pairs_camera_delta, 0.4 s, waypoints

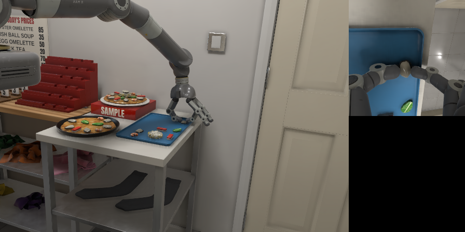R 47 26 1250, 7 97 23, 93 2 -37, 18, tips 0 -24 158, 30 115 165, 0 17 160, -30 113 166. Base. Camera 379, 6 -96 -27

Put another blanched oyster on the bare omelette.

position x=-22 y=-18 z=-7 rotation rx=+0.1 ry=-2.4 rz=-0.9 grip=-15 thumb thumb_x=+0 thumb_y=+1 thumb_z=-1 index index_x=+0 index_y=-2 index_z=+1 middle middle_x=+0 middle_y=-4 middle_z=-2 ring ring_x=+0 ring_y=+0 ring_z=+0 | base forward=+0 left=+0 turn_left=+0.0
